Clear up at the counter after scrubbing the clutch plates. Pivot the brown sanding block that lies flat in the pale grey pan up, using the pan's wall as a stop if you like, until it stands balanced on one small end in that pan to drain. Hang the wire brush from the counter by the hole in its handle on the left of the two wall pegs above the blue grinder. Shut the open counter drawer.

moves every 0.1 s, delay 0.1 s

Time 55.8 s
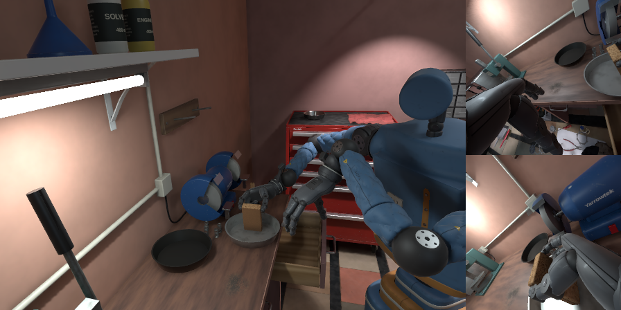C520 R508639488473523407406512531042t517505624i527584625m506544572r487540564e592614584 L544619433500600500594500533096t517513622i529394623m506393625r482393621e586598370

R501498500
hold
hold
R502499500e502507498
R502500501e504508498
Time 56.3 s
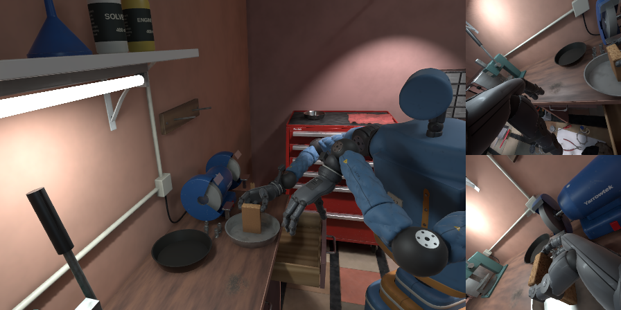C520 R508638487473519406405512530042t517505624i527584625m506544572r487540564e594617583 L544619433500600500594500533096t517513622i529394623m506393625r482393621e586598370

R503500504
R504500507
R504500509
R504499509e508502502
Re505503500
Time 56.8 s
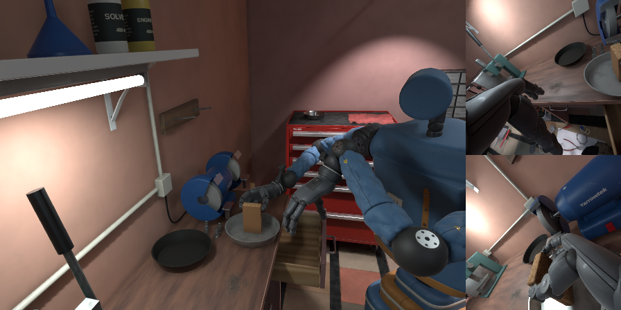C520 R509639490473519406405512530042t517505624i527584625m506544572r487540564e597618584 L544619433500600500594500533096t517513622i529394623m506393625r482393621e586598370

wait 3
Rt501501500i500499500
Rt499500500i500501500
Rt500499500
Rt500498500i500502500
Rt500497500i500502500
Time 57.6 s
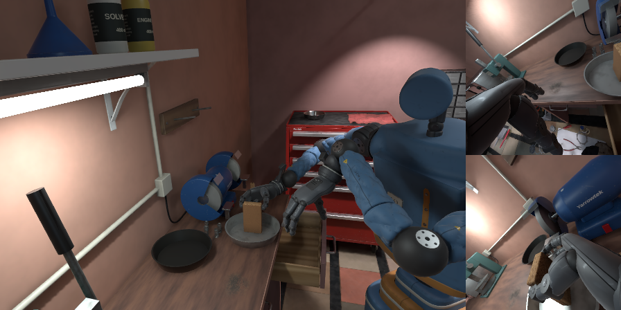C520 R509639492473519406405512530043t517505624i527585625m506544572r487540564e599619584 L544619433500600500594500533096t517513622i529394623m506393625r482393621e586598370

Rt500497500i500503500
Rt500491500i501510500m500500501r500500501
Rt500490500i501512500m500500502r500500502
Ri501511500m500500503
Rr500500502
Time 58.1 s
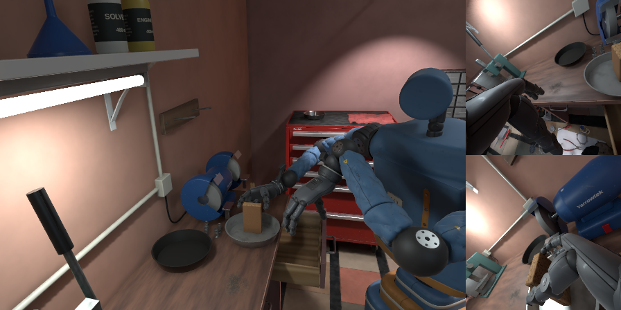C520 R509639492473519406405512530060t517494624i528597625m506544573r487540565e599619584 L544619433500600500594500533096t517513622i529394623m506393625r482393621e586598370

hold
hold
hold
hold
hold
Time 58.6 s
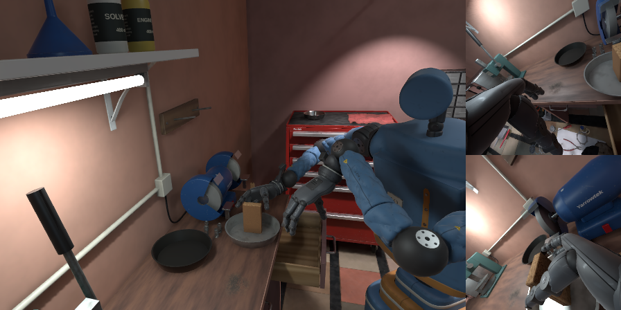C520 R509639492473519406405512530063t517492624i529601625m506544575r487540566e599619584 L544619433500600500594500533096t517513622i529394623m506393625r482393621e586598370

R503492505
R504485511
R506479514
R505474515501501500500
R498470507505502501500
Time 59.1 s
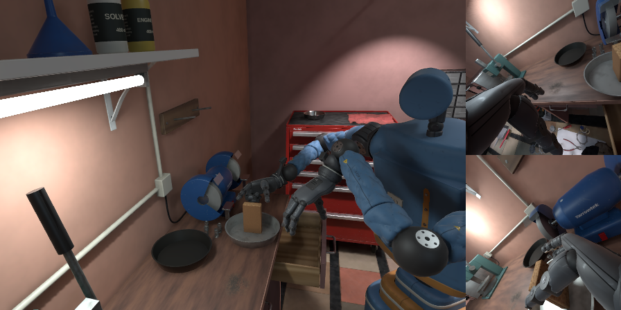C520 R511633497472520406406513530063t517492624i529601625m506544575r487540566e601612588 L544619433500600500594500533096t517513622i529394623m506393625r482393621e586598370

R489469497511503501500
R485473492515504501500
R487479491517503500500
R491484494517502499500
R494490497517501498500
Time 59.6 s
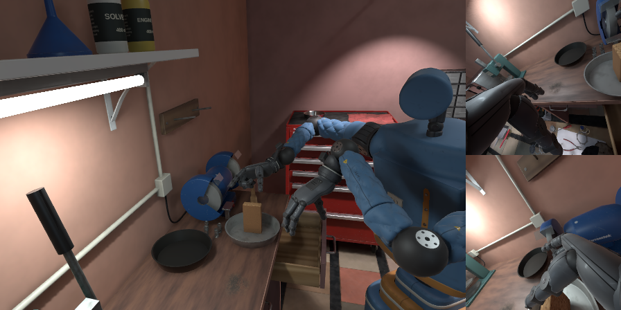C520 R504620495468542415407503537063t517492624i529601625m506544575r487540566e590591588 L544619433500600500594500533096t517513622i529394623m506393625r482393621e586598370

R497495501517499497500
R499498504517498496500e490482494
R501500506517498496500
R502502507517497496500
R504504509517496496500
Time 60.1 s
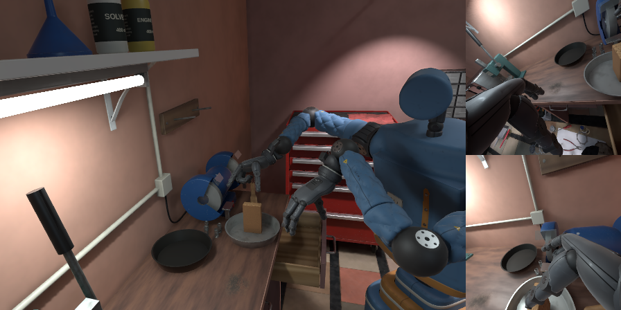C520 R503621497473569433406497535063t517492624i529601625m506544575r487540566e584580585 L544619433500600500594500533096t517513622i529394623m506393625r482393621e586598370

R505506511517496496500
R505507513516496496500
R506508514516496496500
R507508516517495496500
R508508518517495496500
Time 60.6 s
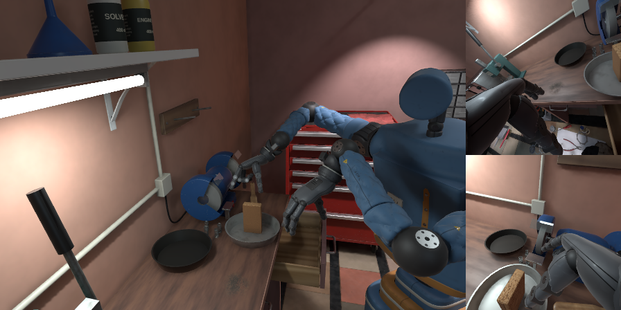C520 R505626505484589457404495526063t517492624i529601625m506544575r487540566e582573583 L544619433500600500594500533096t517513622i529394623m506393625r482393621e586598370

R508509519516495496500
R508509520516494496500
R508508523516494496500
R508507525516494496500
R508507526516494496500
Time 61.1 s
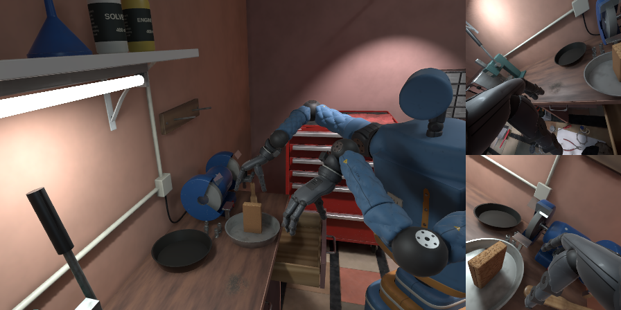C520 R509632518494599485401496514063t517492624i529601625m506544575r487540566e584572584 L544619433500600500594500533096t517513622i529394623m506393625r482393621e586598370

R508506528517494497500
R507504531516495497500e508512506
R506502532515495497500e509512506
R505500526512496498500e507498503
R504497519508498499500e504489500
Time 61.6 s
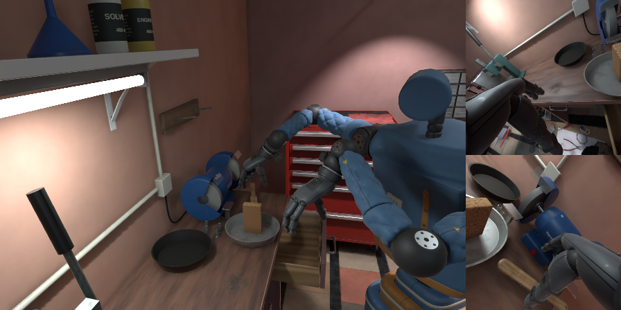C520 R512636535500599514400500502063t517492624i529601625m506544575r487540566e588577587 L544619433500600500594500533096t517513622i529394623m506393625r482393621e586598370

R503498510504499500500
hold
hold
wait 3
Rm500500501
Rt500499500i500501500m500501512
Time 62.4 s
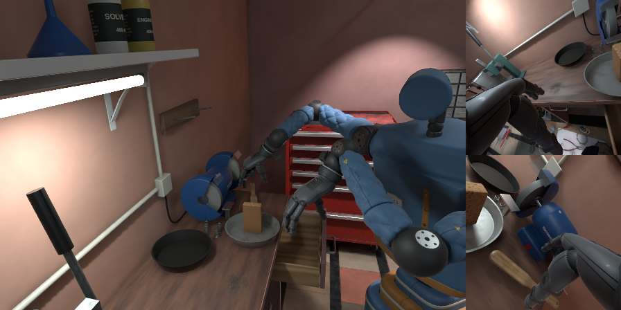C520 R512636539500598519400500501063t517492624i529601625m506544575r487540566e590573587 L544619433500600500594500533096t517513622i529394623m506393625r482393621e586598370

Rt500497499i500503499m500510531
Rt500495499i500505499m500538546
Rm500560537
Rt500497499m500546520
Rm500528502
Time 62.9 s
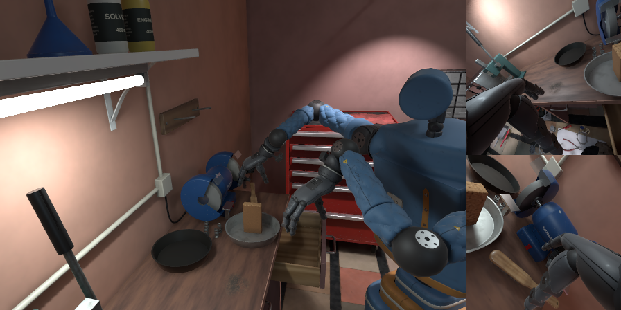C520 R512636539500598519400500501091t517488622i529605624m506587625r487540566e590573587 L544619433500600500594500533096t517513622i529394623m506393625r482393621e586598370

Ri500501500m500512499
Rm500508499
hold
hold
R502505502t500505501i499495501m500493500
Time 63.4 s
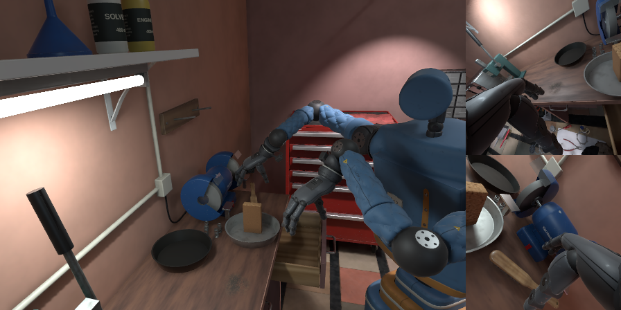C520 R512636539500598519400500501096t517487622i529606623m506606624r487540566e590573587 L544619433500600500594500533096t517513622i529394623m506393625r482393621e586598370

R502513504t500511502i499489501m500488500
R503520506t500513502i499489501m500488500
R503523507t500515501i499488500m500488500
R502522506t500512500i499488500m500488500
R502520504t500510500i499488500m500488500
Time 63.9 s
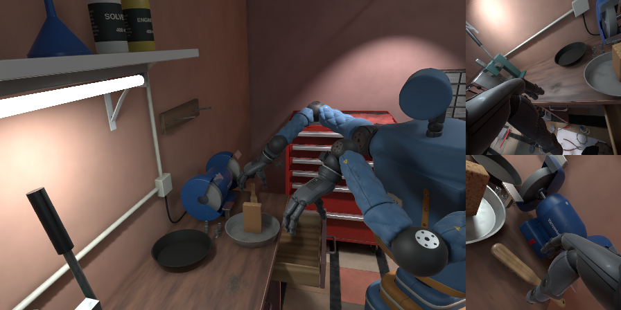C520 R512644541500598519400500501077t517500624i528594625m506593624r487540566e590574587 L544619433500600500594500533096t517513622i529394623m506393625r482393621e586598370

R502517503t500506500i499495500m500493500
R502515501t500508500i500497500
R502513500t500501500i500498500m500498500
R501510500t500503500i500496500m500496500
R501505500t500505500
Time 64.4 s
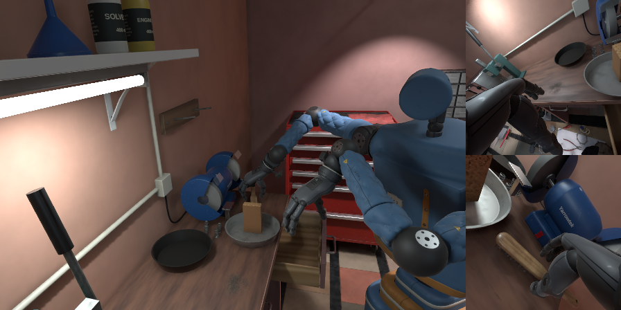C520 R512655542500598519400500501053t517512624i527583625m506582624r487540566e589581587 L544619433500600500594500533096t517513622i529394623m506393625r482393621e586598370

Rt501517498i499492500m500492499r500500498
Rt500499500i500499500m500499500r500500501
R502498500t500497500m500501500r500500501
hold
Rt500503500i500496500m500497500
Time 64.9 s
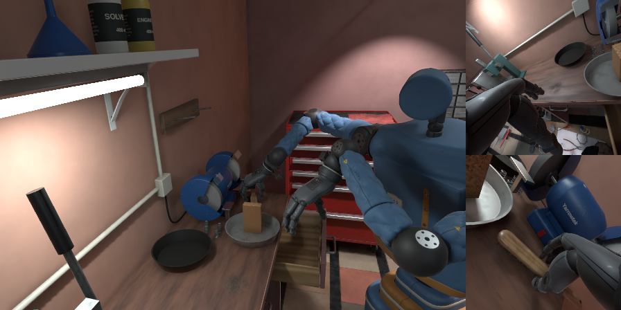C520 R512656543500598519400500501044t517517624i526578625m506577624r487540567e589582587 L544619433500600500594500533096t517513622i529394623m506393625r482393621e586598370

R501498499m500495500
R501498498t500505500i500495500
R501498497t500505500i499495500m500495500
R502498497t500504500i499495500m500495500
R502498498t500504500i499495500
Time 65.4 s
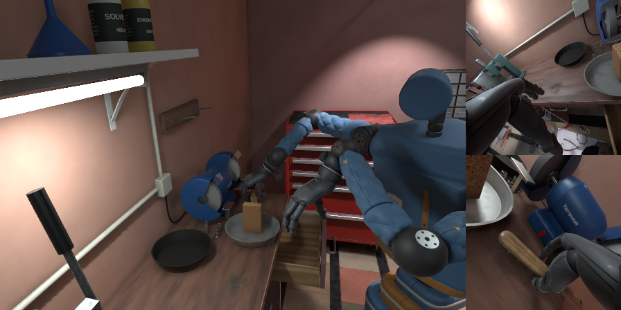C520 R512657542500598519400500501036t517520624i526573625m506573624r487540567e588584587 L544619433500600500594500533096t517513622i529394623m506393625r482393621e586598370

Rt500504500i499494500m500495500
Rt500504500i499494500m500496500
Rt500505500i499494500m500495500
R502497500t500500499i500499499m500495500
R508493500t500502499i500497499m500499500
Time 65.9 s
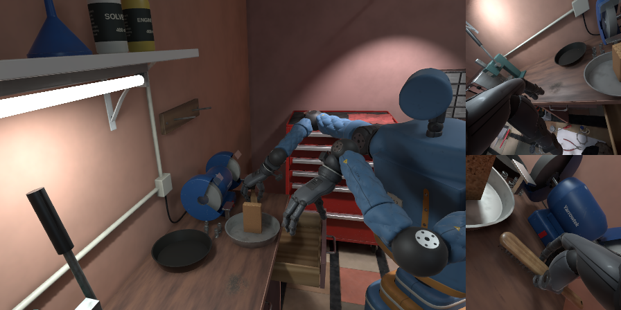C520 R512656541500598519400500501026t517524624i525566625m506567625r487540567e588585587 L544619433500600500594500533096t517513622i529394623m506393625r482393621e586598370

R515488499502500501500t501514497i499493498m500496498r500500498
R518480498507499501500t502526493i499488497m500492496r500500497
R516475496513497501500t503532489i499484495m500487494
R511473495516495501500r500500497e495513499
R506473495517494501500i499483494m500486494r500500497e497539501
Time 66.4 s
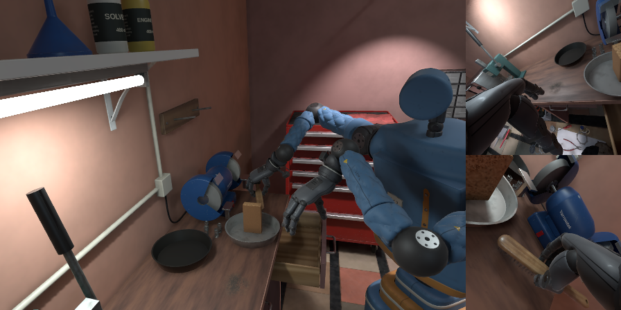C520 R519649541498596529400499499023t516526623i525566625m506566624r487540564e589576587 L544618433500600500594500533096t517513622i529394623m506393625r482393621e586598370

R502471495516492502500r500500497e497564500
R499470495516491502500r500500497e493564494
R496470496516491501500e487548488
R492470493515489501500r500500497e484532487
R490471493514488502500e484518487
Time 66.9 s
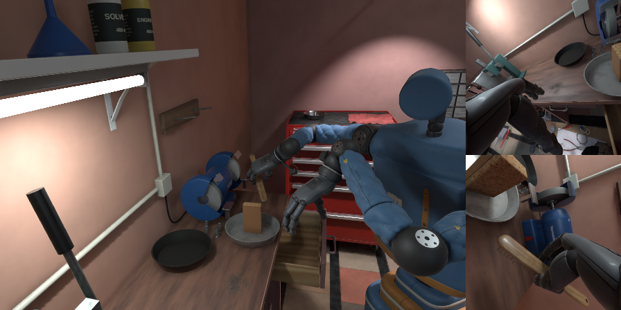C520 R518633539489582556402498483022t516527623i525565625m506566624r487540560e585600585 L544618433500600500594500533096t517513622i529394623m506393625r482393621e586598370

R488471494514488502500
R486471494513487503500t504529489r500501499
R486472494512486503500
R485473494512486503500
R484474494512486503500r500501499
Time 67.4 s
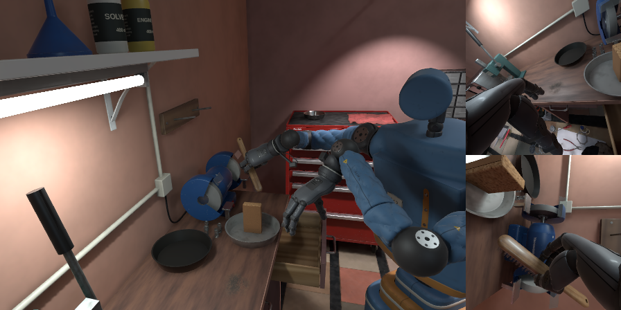C520 R510617536470565570409501459022t516527623i525565625m506566624r487541558e578605580 L544619433500600500594500533096t517513622i529394623m506393625r482393621e586598370

R483475494512486503500
R484476494511486504500
R484478495511486504500
R484479496511486504500e499498500
R484480496510485504500e501498501
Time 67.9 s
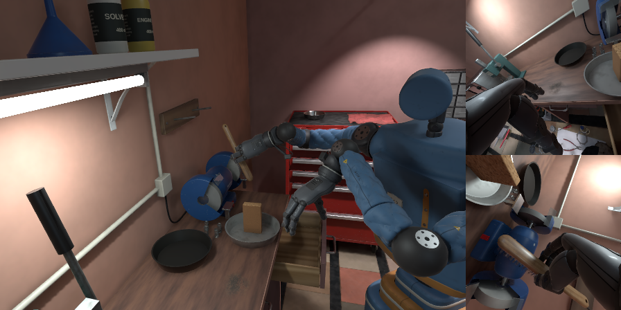C520 R499604533447546571423508437022t516527623i525565625m506566624r487542557e575603578 L544619433500600500594500533096t517513622i529394623m506393625r482393621e586598370

R484482496510485504500e503495503
R485483496510486505500
R486484496510486505500
R487487497511485505500
R487489498511485505500t505529489r500501500
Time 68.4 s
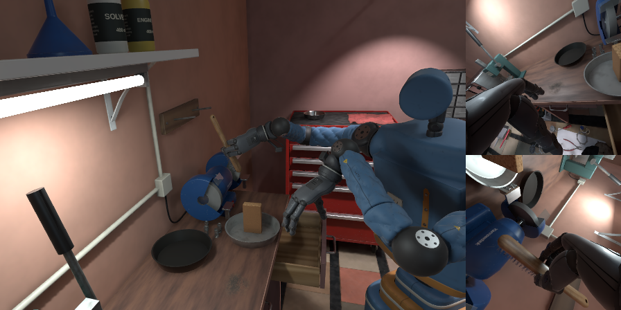C520 R489594530425528560442516420022t516527623i525565625m506566624r487542557e577599580 L544619433500600500594500533096t517513622i529394623m506393625r482393621e586598370

R489491498510486505500
R490492498510486505500
R491495499510486506500
R493498500510485506500
R496500500510486505500
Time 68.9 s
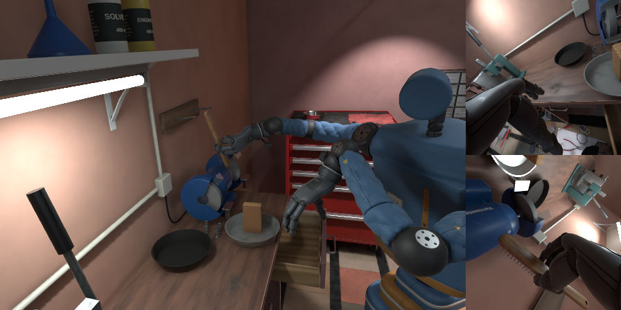C520 R481590529409509541463529412022t517527623i525566625m506565624r486543557e583593585 L544619433500600500594500533096t517513622i529394623m506393625r482393621e586598370

R498502500509487505500
R499503500507490504500
R501502500505494503500
hold
R502498500501499501500
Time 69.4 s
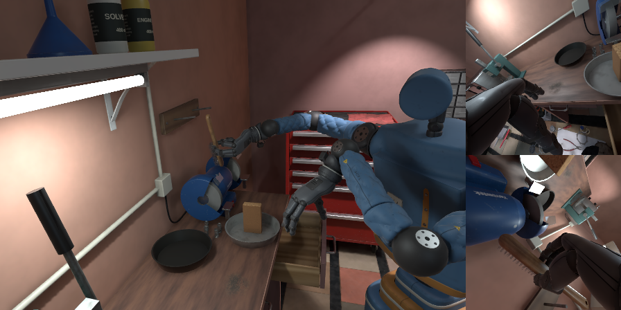C520 R478592528402496522479540411022t517527623i525566625m506565624r486543557e589585588 L544619433500600500594500533096t517513622i529394623m506393625r482393621e586598370

hold
hold
hold
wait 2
R502499498
hold
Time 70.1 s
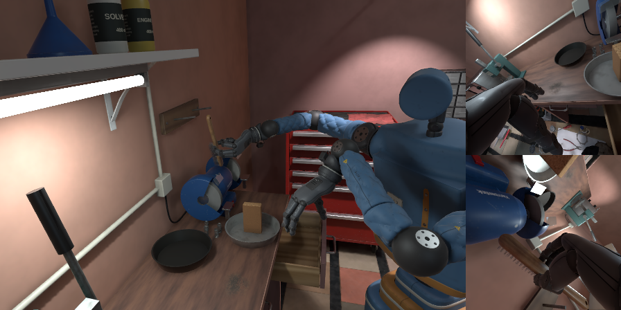C520 R478592528402496521479540411022t517527623i525566625m506565624r486543557e589584588 L544619433500600500594500533096t517513622i529394623m506393625r482393621e586598370

hold
hold
R499496503500501498500
R496494505499502496500
R493493507499503495500
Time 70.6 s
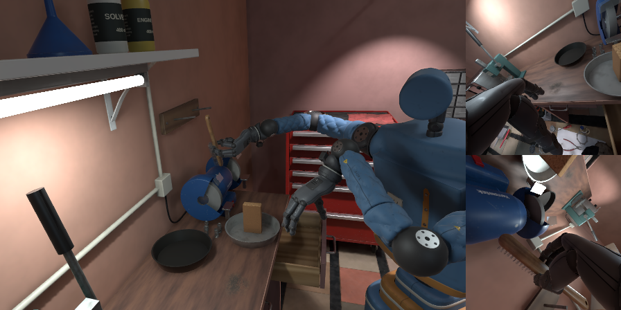C520 R477591529402499522479541411022t517527623i525566625m506565624r486543557e588586587 L544619433500600500594500533096t517513622i529394623m506393625r482393621e586598370

R492494507499503494500
R492495505500502496500
R493498503
R496498501
hold
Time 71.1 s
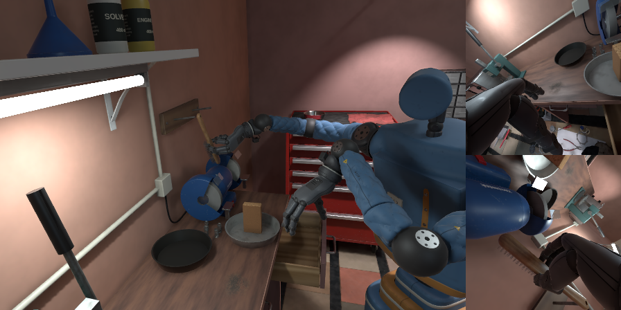C520 R472590532403505525479542411022t517527623i525566625m506565624r486543557e583592585 L544619433500600500594500533096t517513622i529394623m506393625r482393621e586598370

hold
hold
R501499501
R500499502
R501499502
hold
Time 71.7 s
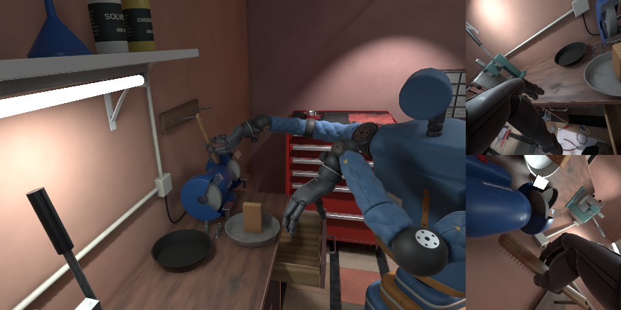C520 R472590533403505525479541411022t517527623i525566625m506565624r486543557e583593584 L544619433500600500594500533096t517513622i529394623m506393625r482393621e586598370

Rt503529490
hold
hold
R500498499
R499498499
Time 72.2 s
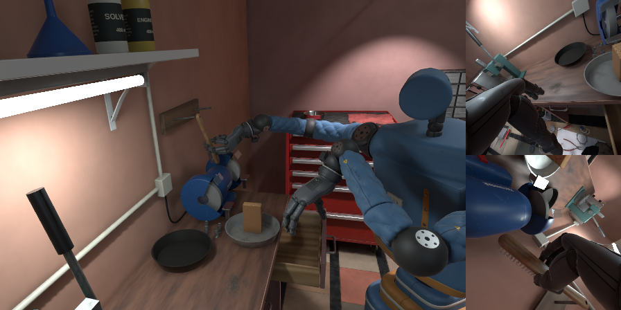C520 R472590533403505525479542412022t517527623i525565625m506565624r486543557e583593584 L544619433500600500594500533096t517513622i529394623m506393625r482393621e586598370

R498499500
R497499501
R496498501
R496498501
R496499501
